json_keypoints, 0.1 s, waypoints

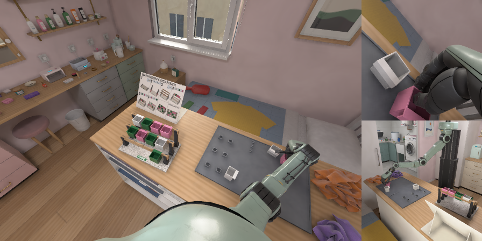R 741 -428 74, 7 -23 -97, 98 -15 10, 0, tips 20 47 148, 31 63 150, 9 65 149, -13 48 74. Base. Camera 105 27 844, 64 24 -73, 35 -94 0
{"arm": {"points": [733.5, -400.1, 190.1, 731.6, -426.8, 72.7, 751.3, -429.8, 74.8], "thumb": [19.6, 46.5, 147.9], "index": [30.6, 63.3, 150.0], "middle": [8.6, 64.6, 149.3], "ring": [-13.4, 48.4, 74.3]}, "base": [0.0, 0.0, 0.000]}

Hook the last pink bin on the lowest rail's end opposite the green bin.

{"arm": {"points": [709.0, -382.6, 202.0, 710.3, -412.2, 85.3, 730.1, -413.7, 87.6], "thumb": [20.4, 58.1, 143.9], "index": [28.7, 56.6, 147.8], "middle": [8.0, 59.8, 147.0], "ring": [-13.4, 48.8, 71.5]}}
